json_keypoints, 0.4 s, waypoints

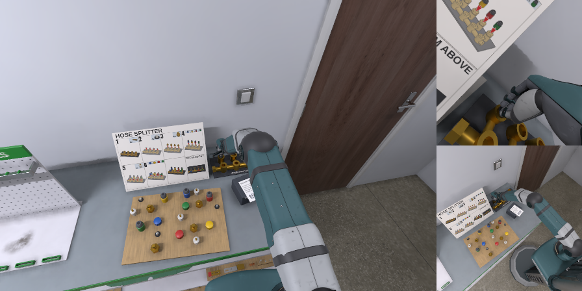R 767 146 75, 9 2 -100, 98 18 9, 2, tips 16 38 125, 24 53 125, 6 57 126. Base. Camera 20 172 928, 69 -1 -73, -2 -100 0
{"arm": {"points": [756.9, 143.3, 194.2, 756.7, 143.6, 73.7, 778.3, 147.5, 75.7], "thumb": [15.7, 37.7, 124.6], "index": [24.0, 52.9, 125.0], "middle": [6.3, 56.5, 126.2]}, "base": [0.0, 0.0, 0.000]}

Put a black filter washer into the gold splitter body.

{"arm": {"points": [755.3, 143.7, 183.6, 756.3, 144.0, 63.2, 775.9, 147.5, 65.0], "thumb": [13.8, 46.6, 121.7], "index": [23.7, 51.8, 124.7], "middle": [6.0, 47.9, 122.4]}, "base": [0.2, 0.0, 0.000]}
